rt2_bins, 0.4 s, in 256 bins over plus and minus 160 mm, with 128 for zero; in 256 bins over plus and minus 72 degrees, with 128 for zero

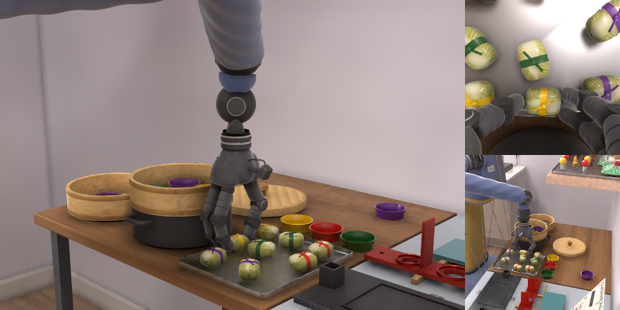R 611 -422 37, 0 0 -100, -99 -12 0, 48, tips 0 -36 176, 15 34 178, -15 34 178. Base. Camera -120 -1376 471, 59 78 -22, 80 -60 -1

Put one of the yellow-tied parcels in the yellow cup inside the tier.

0 128 128 125 128 128 128 210 128 134 127 128 123 127 128 123 127 128 128 128
